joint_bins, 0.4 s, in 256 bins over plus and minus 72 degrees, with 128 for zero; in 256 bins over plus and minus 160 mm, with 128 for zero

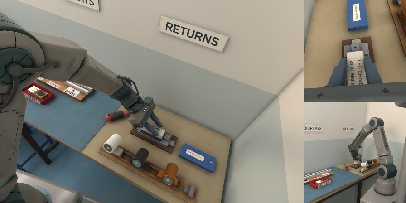R joints 30 21 9 120 -71 50 -45, 440 -319 881, -5 -72 -69, -98 17 -11, 32. Torso joints 392. Camera 65 -336 1433, 67 10 -73, 27 -96 12

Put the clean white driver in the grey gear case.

128 129 127 129 125 127 131 0 128
